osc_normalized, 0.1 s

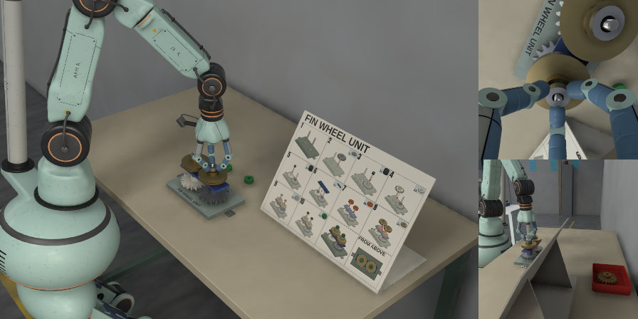R 295 -175 974, 0 1 -100, 100 1 0, 21, tips 0 -19 146, 15 10 146, -17 8 146. Base. Camera -530 -1317 1883, 53 66 -54, 78 -62 1

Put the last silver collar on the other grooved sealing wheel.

[0.001, -0.001, -0.002, 0.000, 0.000, 0.000, 0.91, 0.000, 0.000, 0.000, 0.000, 0.000, 0.000, 0.007, 0.007, 0.002, 0.000, 0.000, 0.000]
